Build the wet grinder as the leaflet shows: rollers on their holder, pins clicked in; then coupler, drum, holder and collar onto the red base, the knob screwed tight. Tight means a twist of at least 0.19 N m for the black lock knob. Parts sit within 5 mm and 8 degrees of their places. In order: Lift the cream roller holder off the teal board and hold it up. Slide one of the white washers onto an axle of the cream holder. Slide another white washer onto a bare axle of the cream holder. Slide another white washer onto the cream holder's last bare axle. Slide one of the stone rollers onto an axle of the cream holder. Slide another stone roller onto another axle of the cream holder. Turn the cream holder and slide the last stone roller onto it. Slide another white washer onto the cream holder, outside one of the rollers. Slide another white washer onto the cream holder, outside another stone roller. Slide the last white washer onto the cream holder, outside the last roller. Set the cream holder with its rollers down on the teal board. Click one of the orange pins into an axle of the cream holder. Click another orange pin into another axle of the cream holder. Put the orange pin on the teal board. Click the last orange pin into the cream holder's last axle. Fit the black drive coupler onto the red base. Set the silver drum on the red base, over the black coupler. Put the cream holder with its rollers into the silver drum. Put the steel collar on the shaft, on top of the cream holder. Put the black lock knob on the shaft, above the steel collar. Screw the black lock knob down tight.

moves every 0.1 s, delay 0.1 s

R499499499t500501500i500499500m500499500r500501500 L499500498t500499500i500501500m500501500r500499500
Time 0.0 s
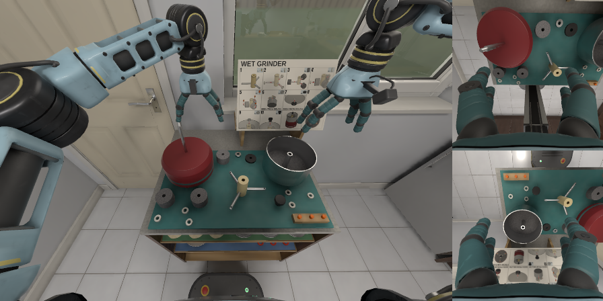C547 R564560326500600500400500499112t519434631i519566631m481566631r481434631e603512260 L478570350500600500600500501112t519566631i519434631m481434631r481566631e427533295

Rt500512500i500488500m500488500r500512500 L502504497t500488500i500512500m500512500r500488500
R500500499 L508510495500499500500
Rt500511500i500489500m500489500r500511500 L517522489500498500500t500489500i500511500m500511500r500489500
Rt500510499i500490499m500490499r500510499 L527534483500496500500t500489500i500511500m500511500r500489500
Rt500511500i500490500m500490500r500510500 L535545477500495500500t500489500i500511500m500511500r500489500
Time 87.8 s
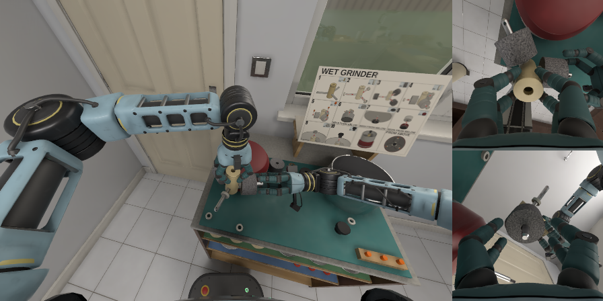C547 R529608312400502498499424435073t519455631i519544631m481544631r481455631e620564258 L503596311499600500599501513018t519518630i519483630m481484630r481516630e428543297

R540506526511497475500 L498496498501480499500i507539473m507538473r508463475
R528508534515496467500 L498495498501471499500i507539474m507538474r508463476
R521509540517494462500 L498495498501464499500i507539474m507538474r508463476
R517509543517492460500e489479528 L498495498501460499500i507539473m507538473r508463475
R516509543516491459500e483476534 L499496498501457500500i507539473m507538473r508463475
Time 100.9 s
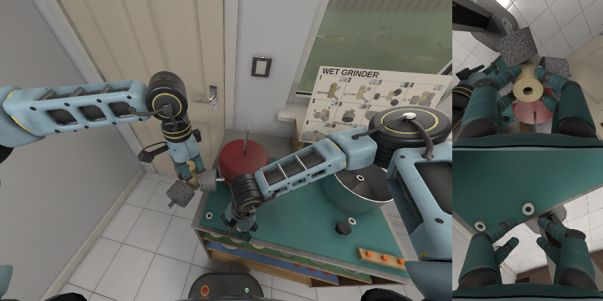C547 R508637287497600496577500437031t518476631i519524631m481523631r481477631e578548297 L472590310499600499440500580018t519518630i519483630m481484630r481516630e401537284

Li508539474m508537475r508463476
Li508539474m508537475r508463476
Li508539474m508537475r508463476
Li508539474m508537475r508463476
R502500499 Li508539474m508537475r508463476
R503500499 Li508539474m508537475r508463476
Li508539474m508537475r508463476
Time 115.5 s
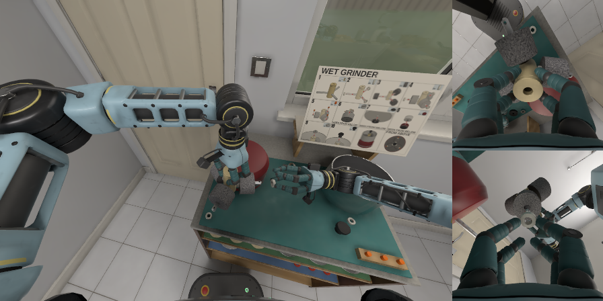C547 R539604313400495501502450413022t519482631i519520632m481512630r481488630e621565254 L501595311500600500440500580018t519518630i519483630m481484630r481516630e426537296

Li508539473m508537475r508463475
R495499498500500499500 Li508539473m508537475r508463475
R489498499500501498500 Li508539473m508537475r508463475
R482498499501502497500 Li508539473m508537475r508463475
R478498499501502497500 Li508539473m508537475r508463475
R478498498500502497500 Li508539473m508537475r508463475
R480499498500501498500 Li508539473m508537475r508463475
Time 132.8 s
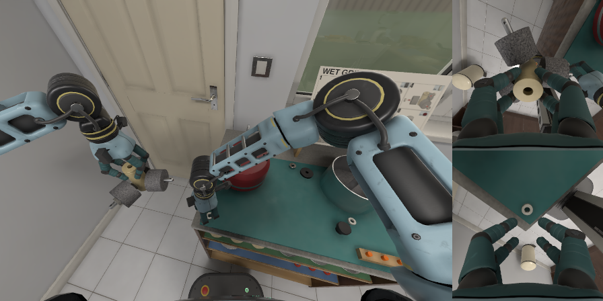C547 R479636299492600497550501413031t519477631i519524631m481523631r481477631e547535297 L432590310501600500599499512018t519518630i519483630m481484630r481516630e378548258

Li508539473m508537475r508463475
Li508539473m508537475r508463475
R501500498501500500500 Li508539473m508537475r508463475
Li508539473m508537475r508463475
Li508539473m508537475r508463475
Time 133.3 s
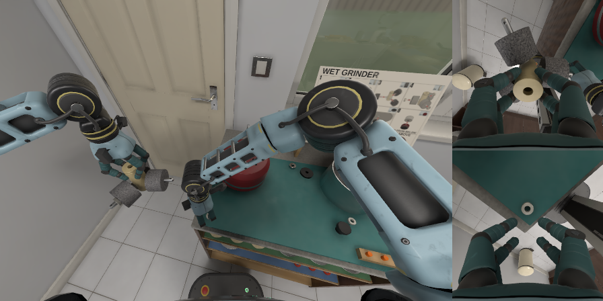C547 R477638298496600497551500414031t519477631i519524631m481523631r481477631e541537296 L432590310501600500599499512018t519518630i519483630m481484630r481516630e378548258

Li508539473m508537475r508463475
Li508539473m508537475r508463475
R502499499 L503494498i508539473m508537475r508463475
R504499499 L504494498i508539473m508537475r508463475
L504494498i508539473m508537475r508463475
Li508539473m508537475r508463475
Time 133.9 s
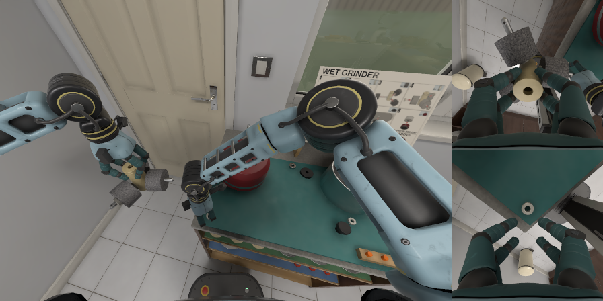C547 R478638298496600497551500414031t519477631i519524631m481523631r481477631e541537296 L433590310501600500599499512018t519518630i519483630m481484630r481516630e378548258

L503494498i508539473m508537475r508463475
R502499499 Li508539473m508537475r508463475
Li508539473m508537475r508463475
Li508539473m508537475r508463475
R502504499 Li508539473m508537475r508463475
R502512499 Li508539473m508537475r508463475
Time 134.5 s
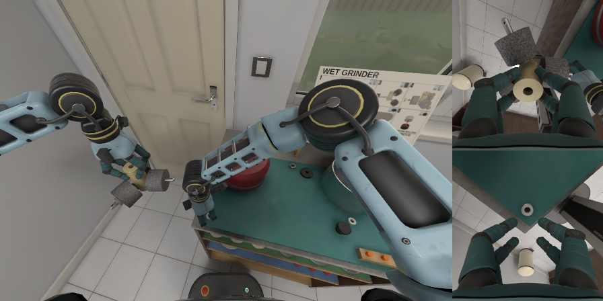C547 R478638299496600497551500414031t519477631i519524631m481523631r481477631e542537296 L433590310501600500599499512018t519518630i519483630m481484630r481516630e378548258

R503521499e499522505 Li508539473m508537475r508463475
R503529499e500529506 Li508539473m508537475r508463475
R503530499e501532506 Li508539473m508537475r508463475
R502525499e504529505 Li508539473m508537475r508463475
R502516499 Li508539473m508537475r508463475
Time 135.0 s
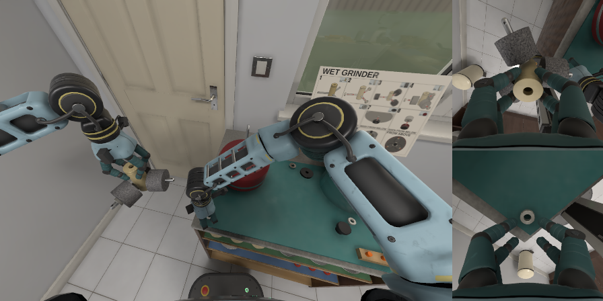C547 R479649299496600497551499414031t519477631i519524631m481523631r481477631e542547298 L433590310501600500599499512018t519518630i519483630m481484630r481516630e378548258

Li508539473m508537475r508463475
Li508539473m508537475r508463475
Li508539473m508537475r508463475
R501500498500500501500t500504500i500494500m500495500r500505500 Li508539473m508537475r508463475
Li508539473m508537475r508463475
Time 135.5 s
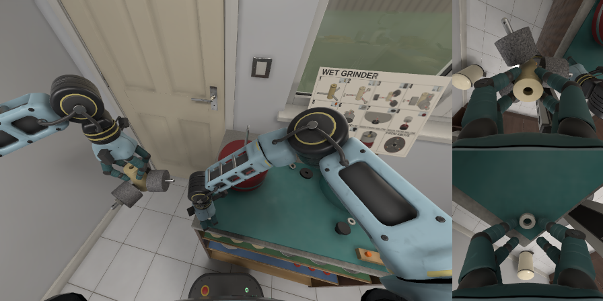C547 R479651299496600497551500414030t519477631i519524631m481523631r481477631e542550299 L433591310501600500599499512018t519518630i519483630m481484630r481516630e378548259

Rt500505500m500495500 Li508539473m508537475r508463475
R501501499t500505500i500494500m500496500r500504500 Li508539473m508537475r508463475
Rt500501500i500497499m500498500r500501500 Li508539473m508537475r508463475
Rt500501499i500494498m500497499r500503499 Li508539473m508537475r508463475
Rt500501499m500497499r500503499 Li508539473m508537475r508463475
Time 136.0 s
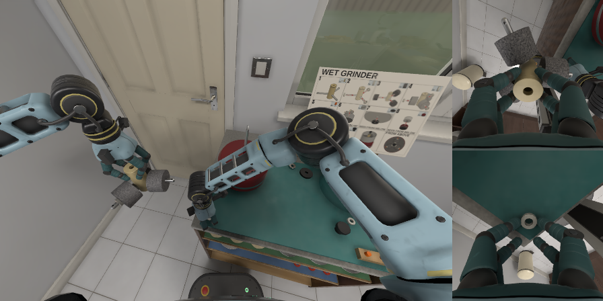C547 R479651299496600497551499414024t519482631i519523631m481517631r481483631e542550299 L433591310501600500599499512018t519518630i519483630m481484630r481516630e378548259

Li508539473m508537475r508463475
Rt500501500i500494499 Li508539473m508537475r508463475
Li508539473m508537475r508463475
Li508539473m508537475r508463475
Li508539473m508537475r508463475
R501499499 Li508539473m508537475r508463475
R502494499 Li508539473m508537475r508463475
R504487499500501502500 Li508539473m508537475r508463475
R512478500499505507500t500502500 L502494498i508539473m508537475r508463475
R521470502498509513500 Li508539473m508537475r508463475
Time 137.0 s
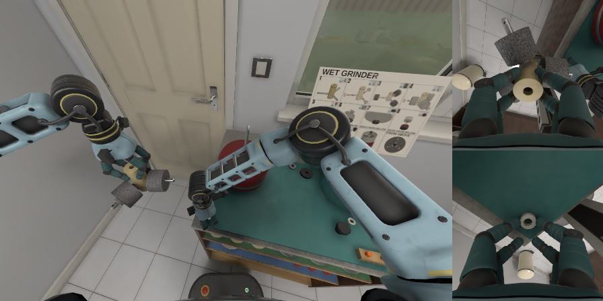C547 R479649299495600497551500414022t519482631i519520631m481515630r481485630e545548299 L433591310501600500599499512018t519518630i519483630m481484630r481516630e378548258

R533467505497514521500 Li508539473m508537475r508463475
R542466507495518528500 L504494498i508539473m508537475r508463475
R547467508493521532500 L509495498i508539473m508537475r508463475
R550467508490522534500 L517495498i508539473m508537475r508463475
R550468508488521535500 L531496498i508539473m508537475r508463475
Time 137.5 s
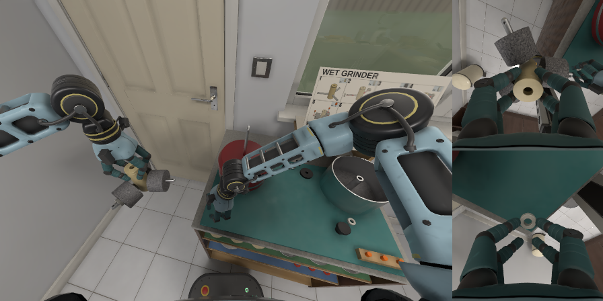C547 R492636302463593496529508405022t519482631i519520631m481515630r481485630e580542296 L434591310501600500599499512018t519518630i519483630m481484630r481516630e378548260

R551469509485520535500 L545497498i508539473m508537475r508463475
R552470509484519535500 L557498498i508539473m508537475r508463475
R553471510483518536500 L564499499i508539473m508537475r508463475
R554472511483517536500i500498500m500499500r500501500 L566500498i508539473m508537475r508463475
R553472511482515536500i500499501m500501501r500499501 L566500498i508539473m508537475r508463475
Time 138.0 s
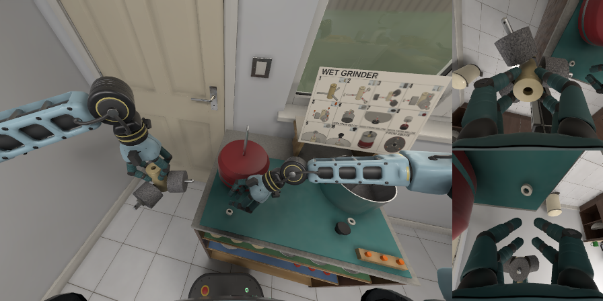C547 R508624305426567494504496400017t519484631i519517630m481515630r481485630e611556276 L450592310500600500599500512018t519518630i519483630m481484630r481516630e385546271

R540478508486511527500t500501500i500499500m500499500r500501500 L550498498501500500500i508539473m508537475r508463475
R524486505492506517500t500500501i500500501m500502501r500499501 L529497498i508539473m508537475r508463475
R510493502497503508500 Li508539473m508537475r508463475
Rt500499500 Li508539473m508537475r508463475
Rr500499500 Li508539473m508537475r508463475
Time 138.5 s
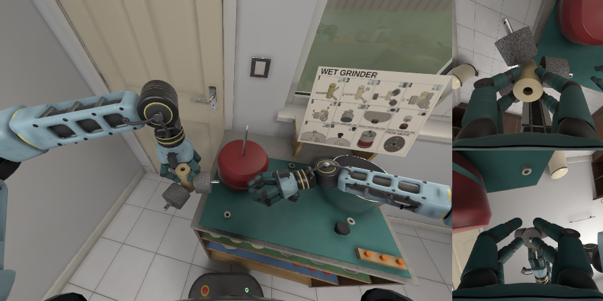C547 R521616309408539497494478403016t519484632i519516631m481516631r481485631e620564259 L468593310500600500599500512018t519518630i519483630m481484630r481516630e396545283

Li508539473m508537475r508463475
Li508539473m508537475r508463475
R500500498500500499500t500493500i500507500m500507500r500493500 L500494498i508539473m508537475r508463475
R496501498501500495500r500492500 L494494498i508539473m508537475r508463475
R491504496502499490500m500507500 L487493498i508539473m508537475r508463475
